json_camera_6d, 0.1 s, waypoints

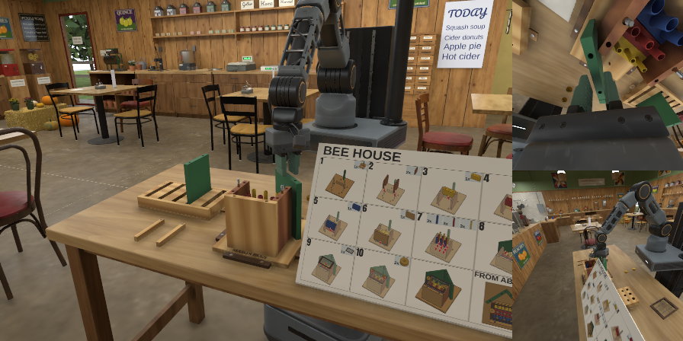R 78 -4 884, 3 94 33, -94 14 -32, 22. Base. Camera 468, -3 -94 -33
{"arm": {"position": [0.078, -0.004, 0.884], "rotation": [0.344, 0.303, -0.889, -0.939, 0.136, -0.317], "gripper": 0.022}, "base": [0.000, 0.000, 0.000]}

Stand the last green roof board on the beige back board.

{"arm": {"position": [-0.013, -0.044, 0.944], "rotation": [0.066, 0.327, -0.943, -0.997, 0.047, -0.054], "gripper": 0.036}, "base": [0.000, 0.000, 0.000]}
